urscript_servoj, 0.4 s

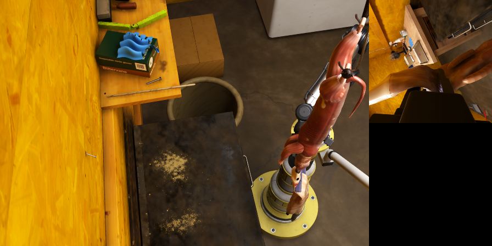R joints -40 -27 21 124 82 32 16, 202 328 334, 22 85 -47, -52 -31 -80, 27. Camera 558 756 1516, -2 -53 -85, -99 14 -6
servoj([-0.6899, -0.4719, 0.3677, 2.1698, 1.4237, 0.5537, 0.2818])
rq_move(169)

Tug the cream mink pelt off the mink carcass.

servoj([-0.6020, -0.6737, 0.6369, 2.0271, 1.5704, 0.6795, -0.6832])
rq_move(128)
